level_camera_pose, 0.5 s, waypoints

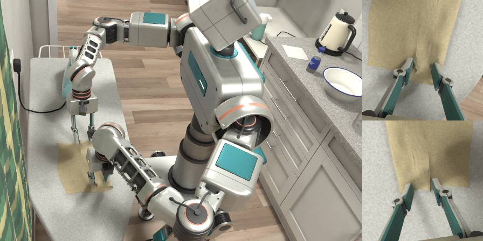R -168 1044 979, 9 98 -19, -91 0 -42, 40. L -80 1045 796, -9 98 19, 91 0 42, 40. Camera 1952, 13 67 73, 98 -19 0
R458761495509598481409500458040 L480761449491598519591500542040

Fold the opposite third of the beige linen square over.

R435755486502598479400500491040 L457756436485598515571500571040
